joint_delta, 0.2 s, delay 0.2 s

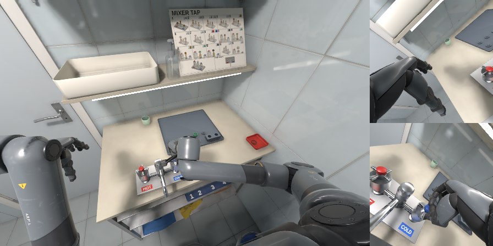R joints 27 47 -58 127 13 -78 66, 485 -72 131, 0 1 -100, 99 15 1, 0, tips 17 39 108, 24 51 109, 6 44 75, -13 40 67. L joints 11 8 2 138 7 -112 7, 468 267 272, 0 0 -100, -100 0 0, 96, tips 17 13 122, 29 -106 123, 6 -107 125, -18 -107 121. Torso joints 760. Base. Camera 130 -22 681, 71 -19 -68, -26 -96 0

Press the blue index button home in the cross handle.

R502502487488494515508501t502509494i499490494m500500497r500500497 L500500500498500501500500 B500500500
